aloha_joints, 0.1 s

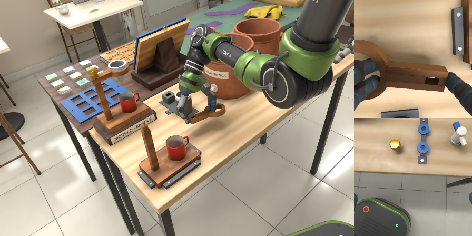R joints 14 -14 117 50 -109 50, 424 -175 172, 43 25 -87, 50 -87 0, 126, tips 0 -75 146, 12 74 147, -12 74 147. L joints 9 6 84 -40 -100 -96, 436 347 71, -20 -4 -98, -19 98 0, 70, tips 0 43 145, 12 -44 147, -12 -44 147. Torso joints 755. Camera -232 554 628, 77 -15 -63, -29 -95 -12
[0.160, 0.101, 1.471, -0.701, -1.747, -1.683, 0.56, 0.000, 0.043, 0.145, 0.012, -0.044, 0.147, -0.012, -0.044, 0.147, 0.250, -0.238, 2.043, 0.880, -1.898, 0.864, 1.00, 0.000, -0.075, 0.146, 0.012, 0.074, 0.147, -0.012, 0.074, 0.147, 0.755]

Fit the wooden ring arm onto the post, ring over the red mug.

[0.266, 0.169, 1.491, -0.753, -1.867, -1.901, 0.44, 0.000, 0.025, 0.143, 0.012, -0.029, 0.146, -0.012, -0.030, 0.146, 0.251, -0.239, 2.044, 0.880, -1.899, 0.864, 1.00, 0.000, -0.075, 0.146, 0.012, 0.074, 0.147, -0.012, 0.074, 0.147, 0.755]
